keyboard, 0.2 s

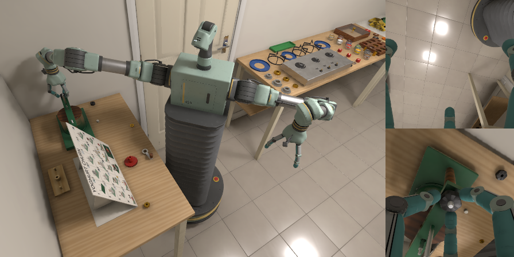R -672 931 1073, 0 100 0, 88 0 48, 31, tips 0 -23 146, 22 11 147, -19 13 146. L 475 826 660, 0 100 0, -97 0 23, 142, tips 0 82 147, 71 -41 147, -71 -41 147. Base. Camera 1113, 5 73 68, 100 -7 0

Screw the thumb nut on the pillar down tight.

R> z5 thumb 0 -2 0 index 1 1 0
